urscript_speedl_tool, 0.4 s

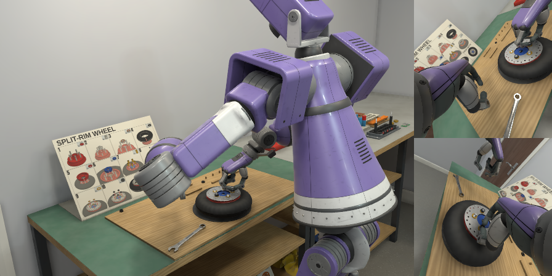R 57 641 1358, -13 99 -3, -95 -13 -27, 2, tips 18 34 106, 18 58 108, 7 44 64, -10 42 57. L -110 587 1218, 0 100 0, 24 0 -97, 9, tips 17 -30 106, 18 -64 108, 6 -43 74, -10 -40 66. Base. Camera 709, -1 31 95, 100 5 0

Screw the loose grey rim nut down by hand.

speedl(in_tool([-0.003, -0.004, -0.002, -0.03, 0.01, 1.99]), a=5) # right
rq_move(254) # right
set_thumb([0.000, 0.000, 0.000]) # right
set_index([0.000, 0.000, 0.000]) # right
set_middle([0.000, 0.000, 0.000]) # right
set_ring([0.000, 0.000, 0.000]) # right
speedl(in_tool([0.000, 0.000, 0.000, 0.00, 0.00, 0.00]), a=5) # left
rq_move(231) # left
set_thumb([0.000, 0.000, 0.000]) # left
set_index([0.000, 0.000, 0.000]) # left
set_middle([0.000, 0.000, 0.000]) # left
set_ring([0.000, 0.000, 0.000]) # left
set_base([0.000, 0.000, 0.000])
